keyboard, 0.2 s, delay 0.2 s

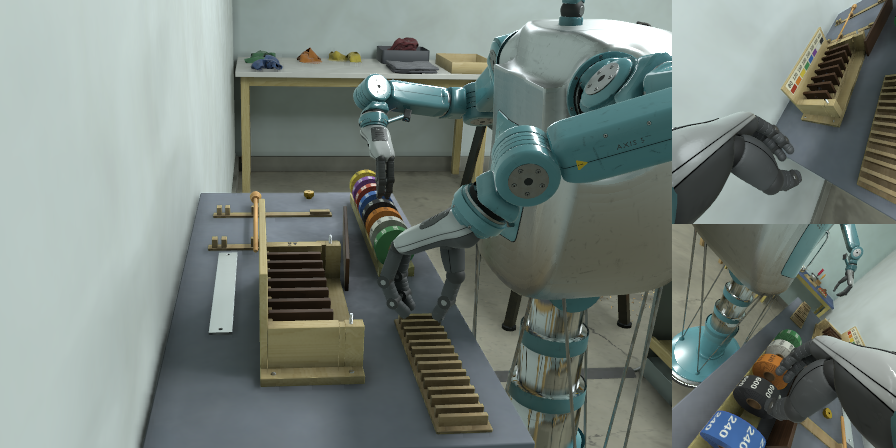R 114 484 1593, 0 100 0, 10 0 -100, 35, tips 15 22 124, 24 72 126, 6 72 125. L 116 397 823, 0 100 0, 91 0 -41, 24, tips 15 -27 124, 24 -66 125, 6 -67 126. Base. Camera 601, 1 34 94, 100 -3 0

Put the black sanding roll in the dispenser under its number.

R> d1 f14 w1 e1 L> x1
